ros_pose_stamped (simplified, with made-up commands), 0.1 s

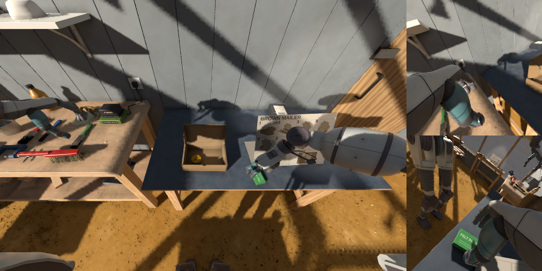R 462 -296 866, 0 0 -100, -24 97 0, 78, tips 21 9 153, 30 107 155, 6 107 154. L 535 524 1134, 9 -27 -96, -98 17 -14, 69, tips 22 -13 154, 30 -102 155, 6 -103 155. Base. Head 0 49. Camera 142 0 1517, 66 0 -75, 0 -100 0
right_pose: {position: {x: 0.4619, y: -0.2956, z: 0.8656}, orientation: {x: 0.119, y: -0.993, z: 0.000, w: 0.002}}
right_gripper: {position: 0.0783}
right_thumb: {thumb_x: 0.0213, thumb_y: 0.0086, thumb_z: 0.1531}
right_index: {index_x: 0.0299, index_y: 0.1073, index_z: 0.1548}
right_middle: {middle_x: 0.0061, middle_y: 0.1073, middle_z: 0.1542}
left_pose: {position: {x: 0.5345, y: 0.5237, z: 1.1337}, orientation: {x: 0.629, y: -0.763, z: 0.136, w: 0.053}}
left_gripper: {position: 0.0692}
left_thumb: {thumb_x: 0.0216, thumb_y: -0.0132, thumb_z: 0.1535}
left_index: {index_x: 0.0302, index_y: -0.1025, index_z: 0.1548}
left_middle: {middle_x: 0.0057, middle_y: -0.1030, middle_z: 0.1548}
base: {forward: 0.0000, left: 0.0000, turn_left: 0.000}
head: {pan: -0.001, tilt: 0.849}

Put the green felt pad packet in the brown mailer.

right_pose: {position: {x: 0.4620, y: -0.2955, z: 0.8612}, orientation: {x: 0.114, y: -0.993, z: 0.000, w: 0.003}}
right_gripper: {position: 0.0779}
right_thumb: {thumb_x: 0.0213, thumb_y: 0.0087, thumb_z: 0.1531}
right_index: {index_x: 0.0299, index_y: 0.1075, index_z: 0.1548}
right_middle: {middle_x: 0.0061, middle_y: 0.1069, middle_z: 0.1542}
left_pose: {position: {x: 0.5345, y: 0.5238, z: 1.1335}, orientation: {x: 0.629, y: -0.763, z: 0.136, w: 0.053}}
left_gripper: {position: 0.0694}
left_thumb: {thumb_x: 0.0219, thumb_y: -0.0123, thumb_z: 0.1535}
left_index: {index_x: 0.0302, index_y: -0.1018, index_z: 0.1548}
left_middle: {middle_x: 0.0058, middle_y: -0.1022, middle_z: 0.1548}
head: {pan: 0.001, tilt: 0.848}
